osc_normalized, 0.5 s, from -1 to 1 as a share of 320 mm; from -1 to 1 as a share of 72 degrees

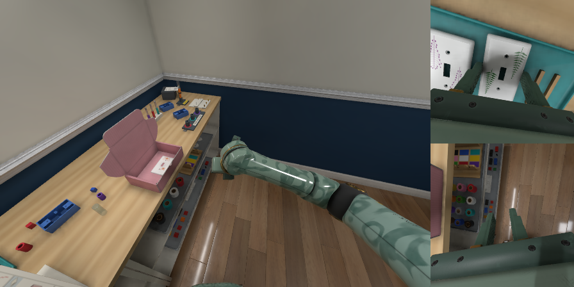R 489 -47 120, 46 11 -88, 0 -99 -12, 26. L 120 756 25, 4 12 -99, 96 -29 0, 69. Base. Head -2 43. Camera 145 -2 591, 73 -3 -68, -3 -100 0

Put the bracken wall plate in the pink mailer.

[0.000, 0.000, 0.000, 0.000, 0.000, 0.000, 0.53, 0.009, -0.006, 0.127, -0.002, 0.001, 0.000, -0.11, 0.000, 0.000, 0.000, 0.000, 0.000]
